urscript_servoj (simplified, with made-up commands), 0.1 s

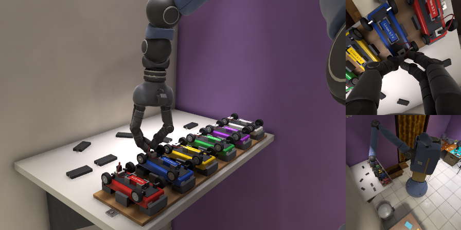R joints 14 128 -42 128 -44 17 100, 389 -662 897, 6 7 -100, 96 27 7, 0, tips 0 -9 175, 15 14 179, -15 2 175. Torso joints 588. Base. Camera 356 109 1231, -4 -95 -31, -100 3 3
servoj([0.2390, 2.2320, -0.7370, 2.2387, -0.7681, 0.2956, 1.7518])
rq_move(255)
set_thumb([0.000, -0.009, 0.175])
set_index([0.015, 0.014, 0.179])
set_middle([-0.015, 0.002, 0.175])
set_torso([0.588])
set_base([0.000, 0.000, 0.0000])

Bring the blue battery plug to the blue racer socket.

servoj([0.2381, 2.2316, -0.7366, 2.2383, -0.7689, 0.2974, 1.7511])
set_thumb([0.000, 0.005, 0.168])
set_index([0.015, -0.007, 0.169])
set_middle([-0.015, -0.004, 0.171])
